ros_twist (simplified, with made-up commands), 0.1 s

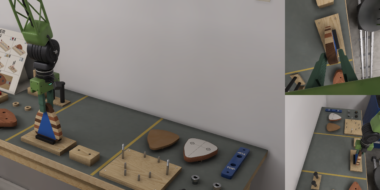R 632 124 145, 0 0 -100, -99 -11 0, 32. Base. Camera -346 -1028 883, 74 53 -41, 60 -80 4

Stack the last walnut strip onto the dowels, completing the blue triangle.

twist: {linear: {x: -0.002, y: 0.003, z: 0.143}, angular: {x: 0.00, y: 0.00, z: 0.00}}
gripper: {position: 0.047}
cmd_vel: {linear: {x: 0.000, y: 0.000}, angular: {z: 0.00}}
